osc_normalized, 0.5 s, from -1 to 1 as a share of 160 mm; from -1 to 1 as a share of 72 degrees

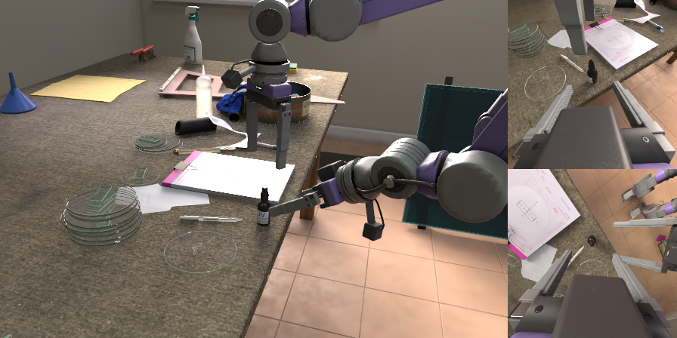R 495 -84 154, 0 0 -100, -77 63 0, 80. L 433 -52 78, 71 -39 -58, -48 -88 0, 80. Camera 315 645 481, 24 -87 -43, -96 -28 3

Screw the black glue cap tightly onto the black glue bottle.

done
